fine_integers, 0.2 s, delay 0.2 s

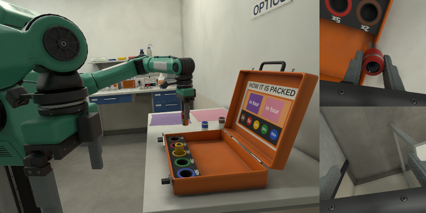R 451 -341 185, 0 0 -100, 0 100 0, 110. L 630 179 140, 0 0 -100, -29 96 0, 31. Base. Camera 622 -571 360, -13 96 -23, 99 12 -7
45097,-34096,18515,-7,-31392,-17,11000,62966,17918,13987,-4616,31069,77,3108,0,0,0

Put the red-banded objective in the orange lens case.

45090,-34151,18487,-6,-31405,-16,11000,59705,9588,13878,-2992,31301,17,2250,0,-1,0
